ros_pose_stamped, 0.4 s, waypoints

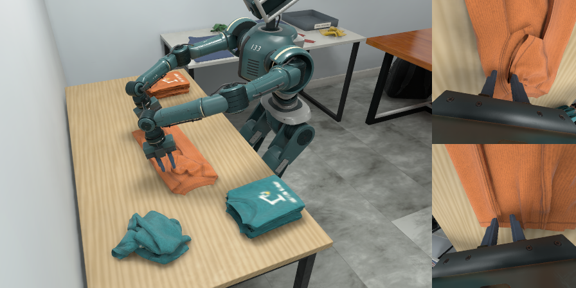R 526 -78 809, -36 -6 -93, 92 14 -37, 25. L 558 250 818, -23 7 -97, -96 17 24, 30. Base. Camera 747 1249 1619, -29 -77 -57, -93 36 0
right_pose: {position: {x: 0.5256, y: -0.0782, z: 0.8086}, orientation: {x: -0.641, y: -0.745, z: 0.141, w: 0.121}}
right_gripper: {position: 0.0254}
left_pose: {position: {x: 0.5579, y: 0.2501, z: 0.8181}, orientation: {x: 0.637, y: -0.761, z: -0.100, w: 0.069}}
left_gripper: {position: 0.0304}
base: {forward: 0.0000, left: 0.0000, turn_left: 0.000}

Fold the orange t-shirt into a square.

right_pose: {position: {x: 0.5338, y: -0.0792, z: 0.8226}, orientation: {x: -0.632, y: -0.767, z: 0.085, w: 0.071}}
left_pose: {position: {x: 0.5719, y: 0.2447, z: 0.8331}, orientation: {x: 0.675, y: -0.735, z: -0.053, w: 0.034}}
base: {forward: 0.0000, left: -0.0002, turn_left: 0.000}
